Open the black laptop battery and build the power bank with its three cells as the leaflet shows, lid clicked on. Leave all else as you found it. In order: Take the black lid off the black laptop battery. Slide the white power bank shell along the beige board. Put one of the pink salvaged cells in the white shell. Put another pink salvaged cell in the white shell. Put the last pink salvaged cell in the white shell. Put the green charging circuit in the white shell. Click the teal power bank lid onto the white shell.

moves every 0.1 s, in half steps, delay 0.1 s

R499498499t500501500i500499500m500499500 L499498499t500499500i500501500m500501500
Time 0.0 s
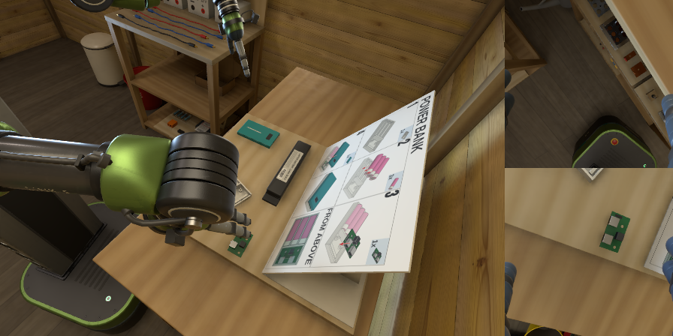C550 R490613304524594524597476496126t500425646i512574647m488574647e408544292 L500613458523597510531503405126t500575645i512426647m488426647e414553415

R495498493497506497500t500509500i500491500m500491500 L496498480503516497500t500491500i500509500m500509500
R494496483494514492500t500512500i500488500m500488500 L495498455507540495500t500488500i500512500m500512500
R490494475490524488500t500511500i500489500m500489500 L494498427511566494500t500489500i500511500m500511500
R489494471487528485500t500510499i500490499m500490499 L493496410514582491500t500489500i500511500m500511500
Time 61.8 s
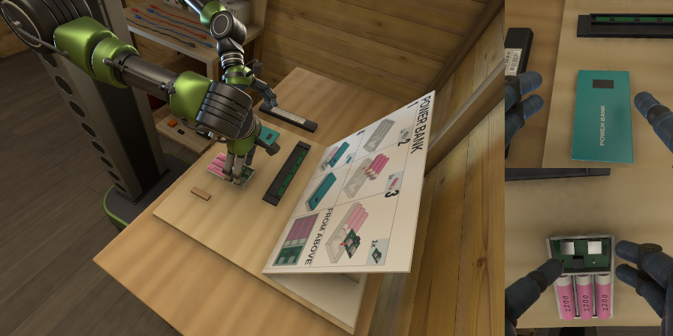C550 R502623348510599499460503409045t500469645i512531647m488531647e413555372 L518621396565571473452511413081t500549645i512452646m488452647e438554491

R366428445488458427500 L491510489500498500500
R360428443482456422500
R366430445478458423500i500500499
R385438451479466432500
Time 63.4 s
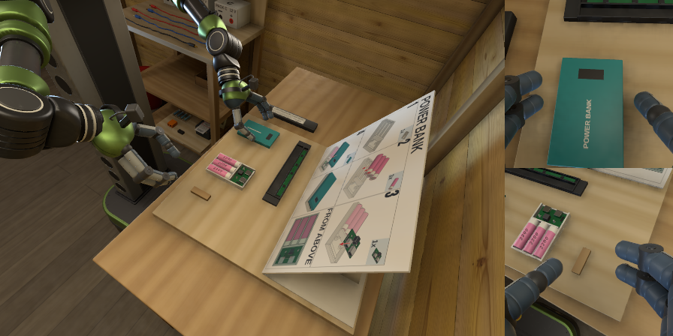C550 R469604333572569500499500400046t500468645i512531646m488531647e391555393 L517630395565571473452511413081t500549645i512452646m488452647e441555488

L499526501
hold
L499506501500500500500
hold
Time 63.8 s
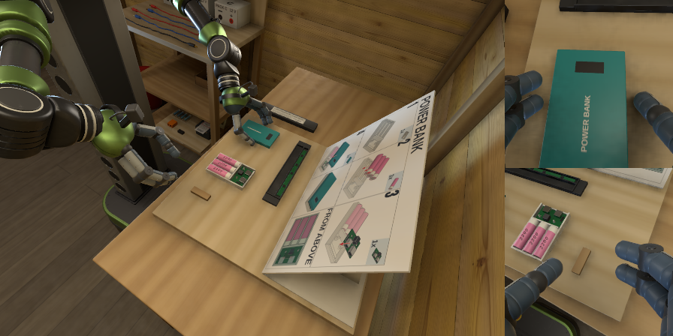C550 R469604333572569500500500400046t500468645i512531646m488531647e391555393 L517633395565570472452510413080t500549645i512452646m488452647e441555487

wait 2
L499504504t500491500i500509500m500508500
L499506504t500488500i500512500m500512500
Li500511500m500511500
Lt500490500m500506500
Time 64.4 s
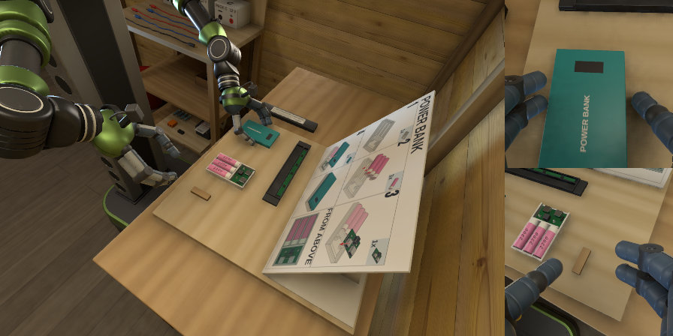C550 R469604333572569500499500400046t500468645i512531646m488531647e391555393 L517633394565570472452510413067t500544645i512460647m488459647e441555487

Lt500479497i500512498m500513498
Lt500467492i500520496m500523496
Lt500466490i500520495m500526494
L499502504t500468491i500517496m500534493
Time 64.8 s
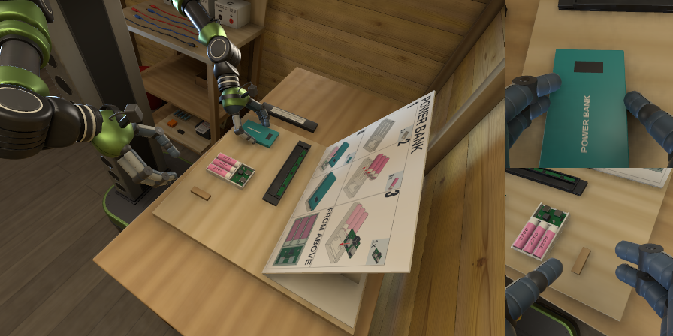C550 R469604333572569500499500400046t500468645i512531646m488531647e391555393 L517633394565571472452510413053t500536644i512476644m488456647e441555487

L499498504t500478495i500506499m500531495
L499490501501500501500t500487498i500496502m500527497
L497474497t500493500i500488504m500522498
L492460485t500498501i500485504m500517499
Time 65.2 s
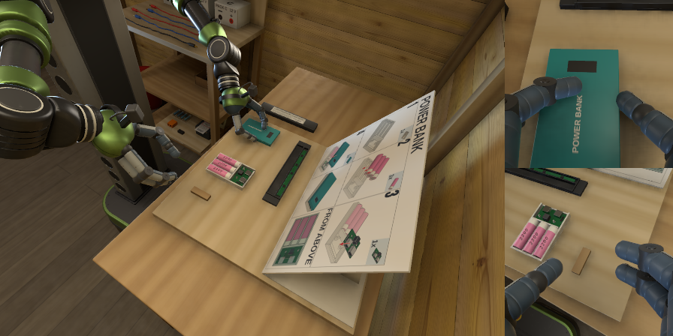C550 R469604333572569500500500400046t500468645i512531646m488531647e391555393 L517633395565571473452511413049t500533644i512483643m488453647e441555488

L477462457t500502501i500484503m500511500
L461470424
L450478400t500497499i500495500m500512499
L447484392500498500500t500491499i500503499m500517498
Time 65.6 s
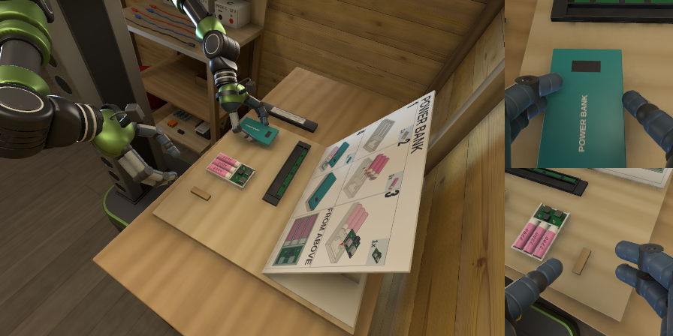C550 R469604333572569500499500400046t500468645i512531646m488531647e391555393 L513627387565571473452511413061t500539646i512467647m488457647e445556486

R500500500 L453486403t500481496i500512497m500523496
L461490421t500470492i500520495m500531494
L474492452t500469491m500532493
Lt500476494i500507498m500527495
